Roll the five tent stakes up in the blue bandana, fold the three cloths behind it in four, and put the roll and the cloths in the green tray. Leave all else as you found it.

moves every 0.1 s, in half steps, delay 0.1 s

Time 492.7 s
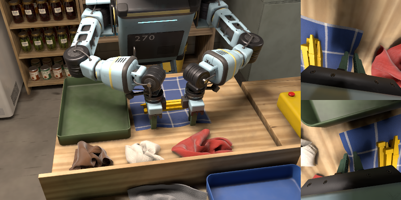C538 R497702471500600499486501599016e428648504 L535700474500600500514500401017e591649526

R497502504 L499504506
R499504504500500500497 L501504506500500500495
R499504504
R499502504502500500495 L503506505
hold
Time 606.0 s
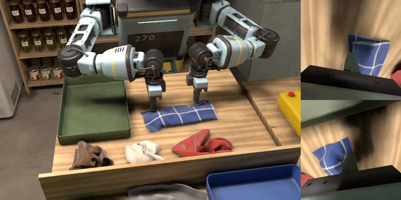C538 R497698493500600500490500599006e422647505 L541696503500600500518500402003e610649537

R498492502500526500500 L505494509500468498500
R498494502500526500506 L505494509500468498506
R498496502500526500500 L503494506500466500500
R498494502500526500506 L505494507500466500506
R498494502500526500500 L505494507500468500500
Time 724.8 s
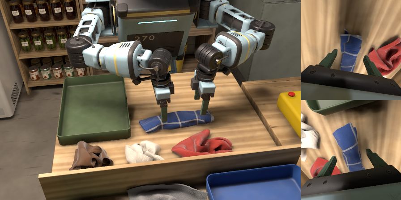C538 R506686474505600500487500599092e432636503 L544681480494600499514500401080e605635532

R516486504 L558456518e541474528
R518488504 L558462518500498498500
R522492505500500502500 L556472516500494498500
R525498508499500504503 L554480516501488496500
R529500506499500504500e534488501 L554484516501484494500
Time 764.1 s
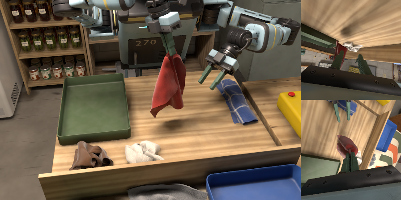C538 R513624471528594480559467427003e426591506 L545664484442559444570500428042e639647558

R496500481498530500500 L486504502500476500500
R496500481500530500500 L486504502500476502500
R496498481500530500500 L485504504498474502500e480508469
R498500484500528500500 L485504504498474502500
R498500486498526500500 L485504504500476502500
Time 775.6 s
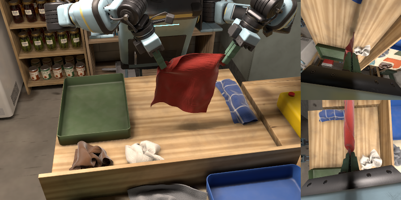C538 R506632466542591506529492405003e419603501 L555630471453588493514500401002e617621531

R520528454496500497500 L520526454496500497500
R520526454494500497500 L520524454497500495500
R520524454494500497500 L518524456495500495500
R518528454494500499500 L518526456495500495500
R519532452492500501500 L518532454493500495500e487504490
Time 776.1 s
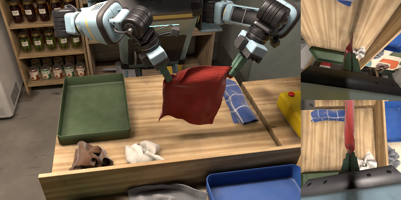C538 R511638454544590503529489405003e427607498 L560636460456589490514496401002e614623527

R519536450490502503500 L519536452491500495500e491506493
R518536456488502502500 L518536458489500494500e496508497
R517538464488500502500 L517540466489498494500e502516500
R517540482488500502500 L516542486489498494500
R514544500490502503500e494508497 L516544504489500494500
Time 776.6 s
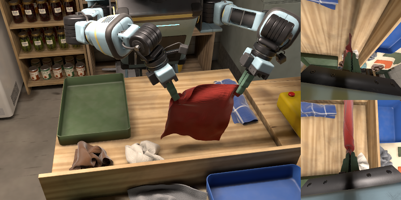C538 R516649441542590493529479407003e436613495 L566647448461590482514486402002e613627526

R512546516489502505500e484500502 L513546520491500495500
R509546525489500505500 L510546530493498495500
R503552537489500505500 L504550541491498493500
R498558544489502505500 L499556548489500492500
R495558548487502504500 L495558554489500492500
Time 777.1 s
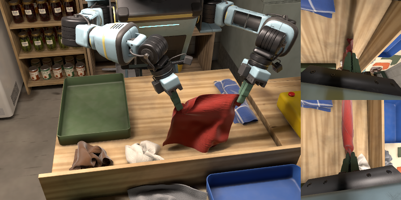C538 R518662448538591484529471409003e429614495 L568660455467591473514476404002e624635535

R493556550487502504500 L492556555491498493500
R491552549489502505500e481490505 L493552552493498493500e531514539
R492546545491502505500 L493546550493498493500
R494542544492502503500 L493542548493498495500
R494540544492502503500 L494540546495500495500
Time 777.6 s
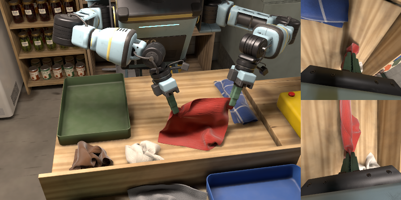C538 R517676461535590474529463412003e425612496 L566674469474590465513467406002e632640546

R494538544492502503500 L494540546495500495500
R494538542491502505500 L494538546493498495500
R495532536494502503500 L495530540495498495500
R498526532495500503500e494556487 L496522532497498495500
R496522528495500503500e482610481 L496520528497498495500e503502508
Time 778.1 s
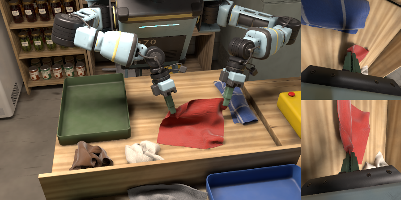C538 R515686473532589467529458414003e424617495 L565684481478589460513462409002e636643552

R493522525495502503500e486626486 L496522528497500495500
R493528533493504505500e495638495 L497528538495498493500
R494532544489504507500e509642505 L495532548493496491500
R494534548491504507500e515624512 L493534550493498491500
R494530544493504505500e516598516 L493530548495498493500
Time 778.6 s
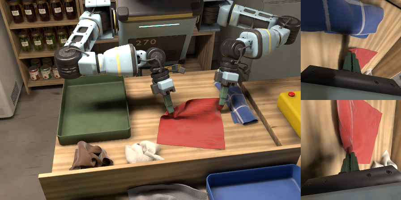C538 R514693481528588462529454416003e423647494 L563691490484588455513457411002e638644555

R494526542494504503500e516580518 L494524544497498495500
R495522538495502503500e514566518 L495522540497498495500
R497514524e511540512 L496514526
hold
hold
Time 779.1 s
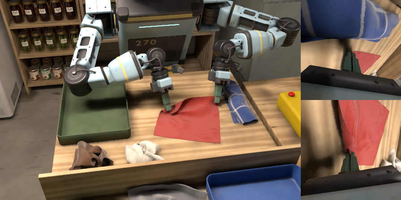C538 R512699491524587457529452417003e426667498 L562697500489587452512453413002e639648558

hold
hold
R500500500498502500500
R500500500498502500510 L500500500500500500510
R500500502500500500507 L500500500500500500508
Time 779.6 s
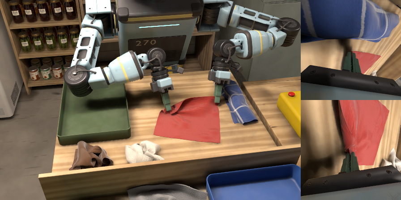C538 R512699491523587456528451418011e426667498 L562697501489587452512453412011e639648558

R499498504500498500509 L500498500500500500509
R499494504 L500494500
R499492504500500500511 L500490500500500500510
R499484508500498502500 L500484498502498498500
R497476510499494504503 L500478498504498499500
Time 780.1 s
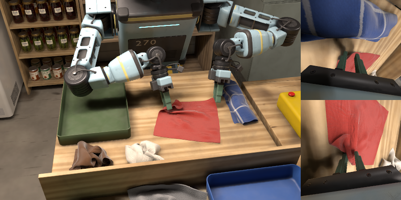C538 R512697492524587457529451418023e427666498 L562695501489587452512453412023e639647558

R495470509497492504500 L500472498506498497500
R491468507497492504500 L501470496508498497504
R484466498503488510500 L500468488511500495500
R475462491510484517500 L498468484515502492500
R470458484511482522500 L496466481519504491500
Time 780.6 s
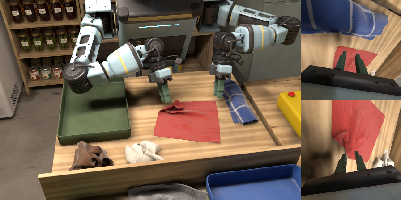C538 R509687493521590461542455421026e426659496 L562687498494592461511462408027e636642551

R468458480511482522504 L497464479519504491500
R468458480513482522500e483436490 L497464477517502492500
R468458480513480522500e477414491 L497464477517502492503
R467456477511482522500e476406495 L497462477517502492500
R466460479511484520500e482414500 L497464479517502492500
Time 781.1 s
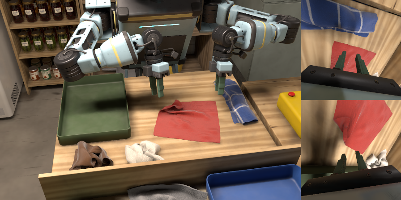C538 R500676487507596473563474427030e422641494 L561676492500597478506478403030e628635540

R480474487506490513500e490446501 L498478488511502493500
R493490495
hold
R502500500500500500500
R500500500 L500500500
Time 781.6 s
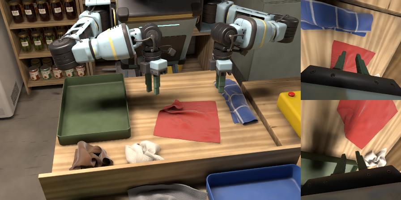C538 R497673485503597476568480429030e420634494 L561674491503598482505482402030e626634537

hold
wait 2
R501502504502484502500
R503504506503470506503
R505504509505466509500
R505504511505464507500
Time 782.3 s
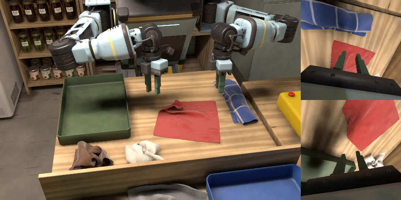C538 R497673486504597478578483439033e420634494 L561673491503598482505482402030e626634537

R505504511503464506500
R503504510503464506500
R505504511503464508500
R505502509503464508500
R505502509505466507500
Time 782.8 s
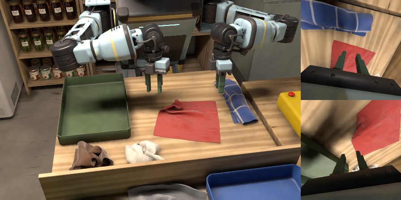C538 R499674489504598482595491469033e421635493 L561674491503598482505482402030e626634537

R503504508505466507503e500492500
R503504510503464506500e502492500
R503502510503464508500
R503506510505466509500
R505506509503466506500
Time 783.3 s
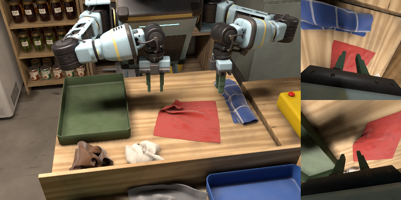C538 R500675492502599487600499505036e423634493 L561674491503598482505482402030e626633537

R509508511501466504500
R511510512500466502503
R513512512500468500500
R513512512500468500500
R513514512500468500500
